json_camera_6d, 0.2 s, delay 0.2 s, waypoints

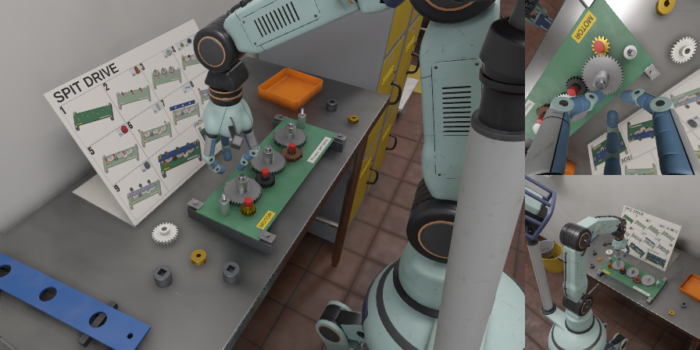R -66 -26 821, -1 75 66, -96 -18 19, 30, tips 0 -23 147, 20 11 146, -20 12 146. Base. Camera 1499, 1 -75 -67
{"arm": {"position": [-0.066, -0.026, 0.821], "rotation": [-0.265, 0.639, -0.722, -0.964, -0.182, 0.192], "gripper": 0.030, "thumb": [0.000, -0.023, 0.147], "index": [0.020, 0.011, 0.146], "middle": [-0.020, 0.012, 0.146]}, "base": [0.000, 0.000, 0.000]}

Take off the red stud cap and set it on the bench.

{"arm": {"position": [-0.026, -0.050, 0.844], "rotation": [-0.041, 0.663, -0.747, -0.999, -0.033, 0.026], "gripper": 0.030, "thumb": [0.000, -0.023, 0.147], "index": [0.021, 0.011, 0.146], "middle": [-0.020, 0.012, 0.147]}, "base": [-0.001, 0.000, 0.000]}
